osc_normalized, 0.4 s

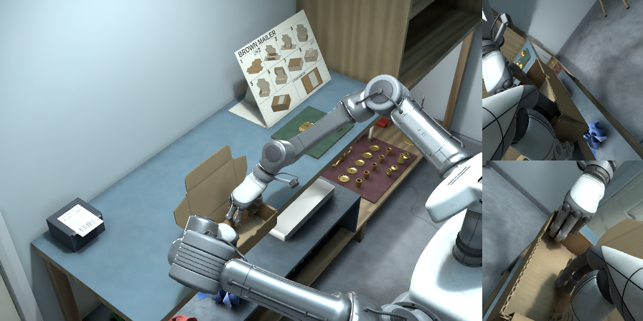R 694 -64 29, 18 -2 -98, 21 98 1, 39, tips 14 23 134, 27 78 136, 7 78 135, -11 43 71. L 657 92 23, 27 4 -96, 3 100 5, 8, tips 17 -38 133, 26 -63 133, 7 -62 133, -11 -47 58. Base. Camera -103 887 1289, 49 -59 -64, -78 -63 -2

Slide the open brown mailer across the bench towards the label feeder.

[-0.140, -0.150, 0.365, -0.047, -0.057, 0.117, 0.23, 0.000, 0.000, 0.000, -0.007, -0.001, -0.008, -0.005, 0.000, 0.003, 0.000, 0.000, 0.000, -0.007, 0.005, 0.006, 0.000, 0.000, 0.000, 0.92, 0.003, -0.006, 0.001, -0.006, -0.004, 0.001, 0.000, 0.000, 0.000, 0.000, 0.004, 0.007, 0.000, 0.000, 0.000]
